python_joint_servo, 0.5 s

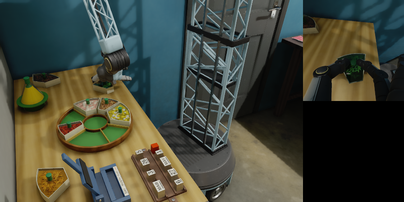R joints 15 88 19 103 79 -68 100, 511 -157 880, -9 -72 -68, -99 13 0, 19, tips 0 -23 176, 30 125 157, 0 18 178, -30 125 157. Torso joints 891. Camera 983 915 1525, -48 -68 -56, -82 58 0
arm.servo_j([0.258, 1.542, 0.333, 1.803, 1.387, -1.179, 1.744])
arm.gripper.move(0.019)
arm.move_thumb(0.000, -0.023, 0.176)
arm.move_index(0.030, 0.125, 0.157)
arm.move_middle(0.000, 0.018, 0.178)
arm.move_ring(-0.030, 0.125, 0.157)
torso.move(0.891)

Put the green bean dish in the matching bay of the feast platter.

arm.servo_j([0.259, 1.541, 0.333, 1.804, 1.386, -1.177, 1.745])
arm.gripper.move(0.000)
arm.move_thumb(0.000, -0.003, 0.168)
arm.move_index(0.030, 0.117, 0.163)
arm.move_middle(0.000, -0.012, 0.164)
arm.move_ring(-0.030, 0.118, 0.163)
